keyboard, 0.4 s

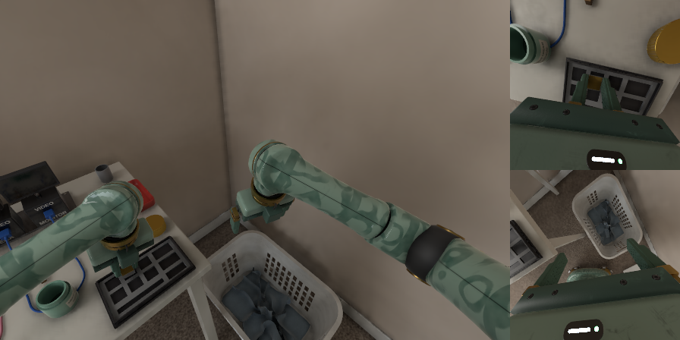R 9 447 374, -12 96 25, 91 0 42, 110. L -288 505 287, -25 97 3, 73 16 66, 25. Base. Camera 541, 0 62 78, 100 0 0

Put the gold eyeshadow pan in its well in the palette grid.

L> a1 f6 w4 x25
